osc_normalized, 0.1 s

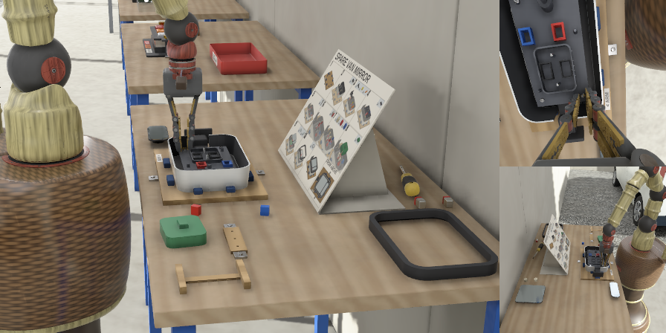R 394 60 60, 0 0 -100, -89 45 0, 13. Base. Camera -467 -1617 658, 50 80 -33, 85 -53 1

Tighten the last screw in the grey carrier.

[-0.007, 0.000, 0.001, -0.003, -0.001, 0.314, 0.81, 0.000, 0.000, 0.000]
